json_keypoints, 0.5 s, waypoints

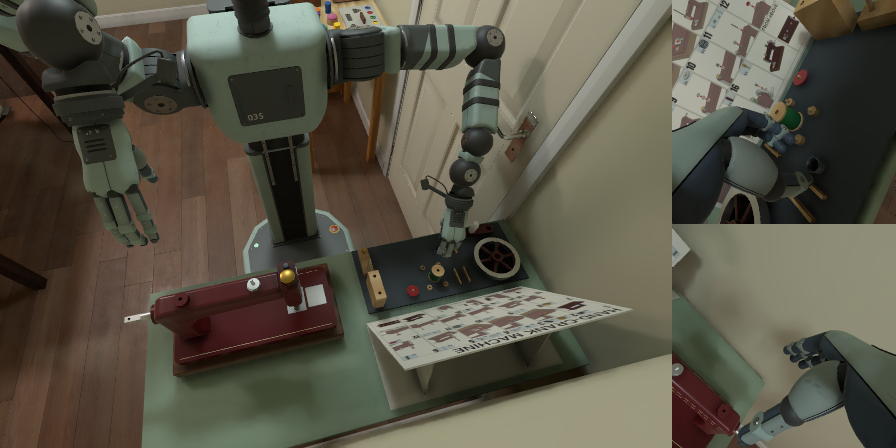R 438 -184 478, 0 0 -100, 100 0 0, 81, tips 13 -10 103, 18 89 104, 3 90 105, -11 90 102. L 393 369 53, 2 1 -100, -93 37 -1, 32, tips 13 -17 104, 20 -62 105, 5 -62 105, -8 -34 56. Base. Camera 750 -7 849, -52 13 -85, 24 97 0
{"right": {"points": [438.2, -183.7, 598.3, 387.7, -183.8, 478.4, 488.3, -183.8, 478.2], "thumb": [12.5, -10.3, 103.3], "index": [17.8, 89.0, 104.3], "middle": [3.3, 89.6, 105.3], "ring": [-10.5, 89.9, 102.2]}, "left": {"points": [390.8, 368.4, 173.1, 368.3, 378.6, 52.8, 416.9, 359.5, 53.4], "thumb": [12.7, -17.2, 104.5], "index": [19.9, -61.9, 105.2], "middle": [5.3, -62.3, 105.1], "ring": [-8.3, -34.0, 55.7]}, "base": [0.0, 0.0, 0.000]}

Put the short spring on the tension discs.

{"right": {"points": [437.6, -183.9, 598.5, 387.1, -184.0, 478.6, 487.7, -184.0, 478.4]}, "left": {"points": [390.6, 366.1, 140.9, 366.2, 376.3, 20.8, 415.6, 357.0, 20.9], "thumb": [12.6, -17.3, 104.5], "index": [20.0, -61.4, 105.2], "middle": [5.2, -62.5, 105.1], "ring": [-8.3, -34.0, 55.8]}, "base": [0.0, 0.2, 0.000]}
